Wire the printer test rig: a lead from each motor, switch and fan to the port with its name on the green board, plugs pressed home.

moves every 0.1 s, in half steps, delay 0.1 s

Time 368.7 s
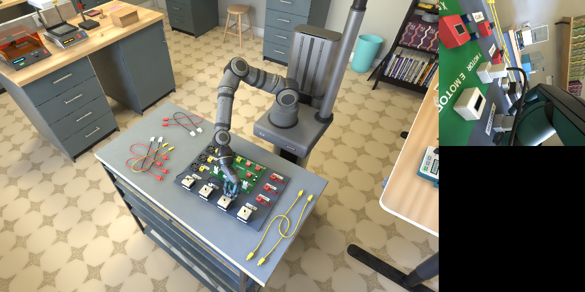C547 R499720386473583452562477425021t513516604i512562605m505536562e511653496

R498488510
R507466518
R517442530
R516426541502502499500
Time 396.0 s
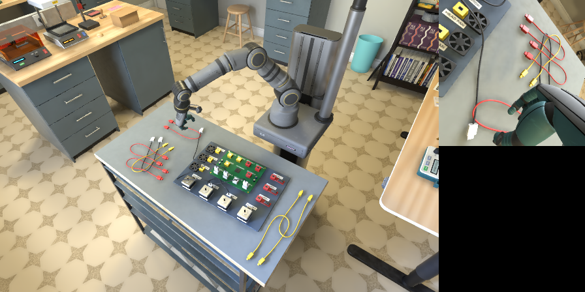C547 R457704472536578551427558464021t513516604i513562605m505537562e527634489

R508504494525530518500
R509504495525528521500
R511504494526528523500
R511504494525526524500
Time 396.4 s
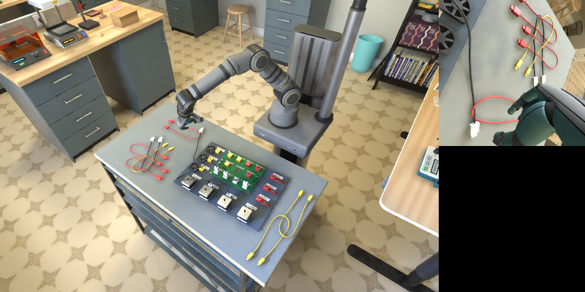C547 R458705472537574556416552487021t513516604i513562605m505537562e529633484

R511506494526524525500
R511506494526522528500
R512506496526522528500
R513504494525520531500
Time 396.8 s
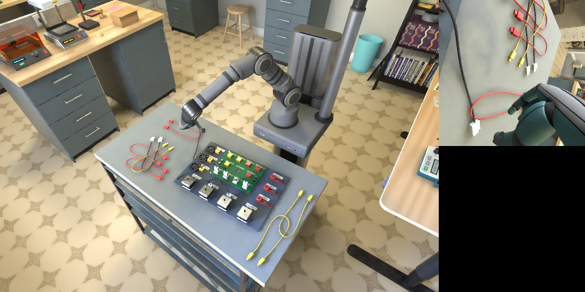C547 R460706471534571562408538507021t513516604i513562605m505537562e531633479

R511504494525518531500e505506475
R512504493526514533500
R512506493525512534500
R513516500522508531500
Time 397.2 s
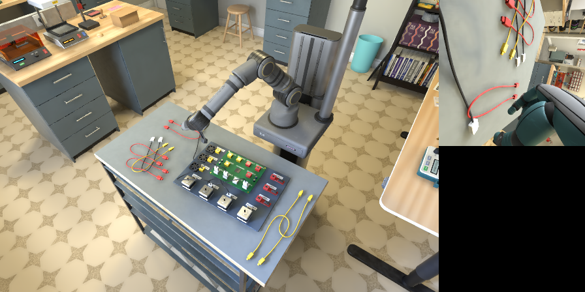C547 R462707470528567569404517522021t513516604i513562605m505537562e533634474

R511524504519506526500
R509530511513504516500
R506530511
R505522509
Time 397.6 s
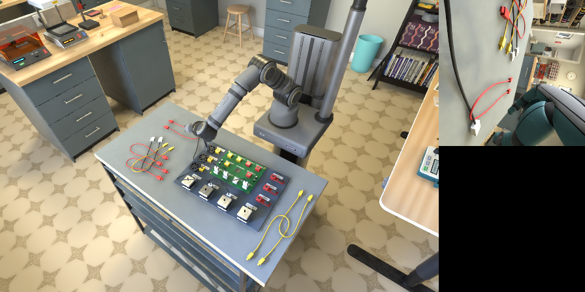C547 R464711471521562575404501527021t513516604i513562605m505537562e533636469

hold
R500502500500500500500
hold
hold
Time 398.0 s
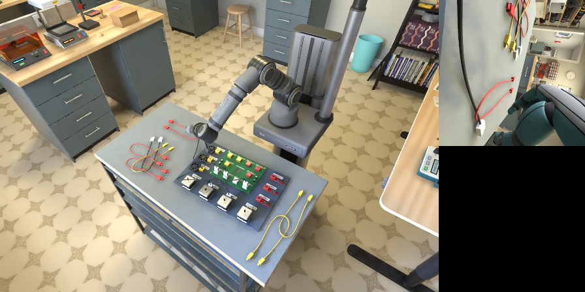C547 R464713472521562575404501527021t513516604i513562605m505537562e533637469

R502504506498500501500
R505512516
R510524528494498502500
R512532537494496502500
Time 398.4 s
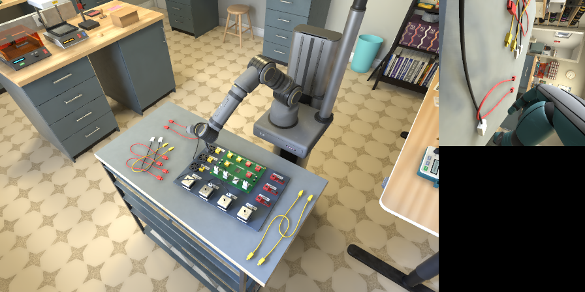C547 R465715474520563575403500526021t513516604i513562605m505537562e533636469

R512536537493496503500
R511536532494498502500
R506534521
R503528513
